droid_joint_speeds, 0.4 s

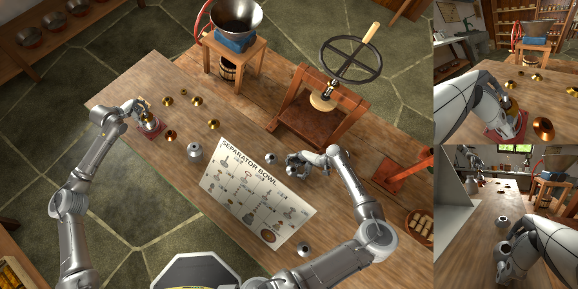R joints 50 85 -66 78 144 -57 -39, 563 -498 9, -27 42 -87, 85 52 -2, 35, tips 14 15 125, 17 87 127, 7 47 80, -11 43 71. L joints 60 37 -38 74 65 -61 42, 834 155 106, -6 -50 -87, -100 7 2, 31, tips 14 -18 125, 16 -82 124, 7 -49 68, -11 -46 60. Torso joints 625. Base. Camera 198 -123 1155, 41 -3 -91, -7 -100 0

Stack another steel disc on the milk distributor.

[0.00, 0.00, 0.00, 0.01, 0.00, 0.01, 0.00, 0.83, 0.000, 0.006, 0.001, 0.001, -0.014, -0.003, 0.000, 0.000, 0.000, 0.000, 0.000, 0.000, -0.06, -0.02, -0.08, -0.05, -0.01, 0.13, -0.03, 0.84, -0.004, 0.054, 0.018, -0.008, -0.048, 0.020, 0.000, 0.000, 0.000, 0.000, 0.000, 0.000, -0.002, 0.000, 0.000, 0.000]
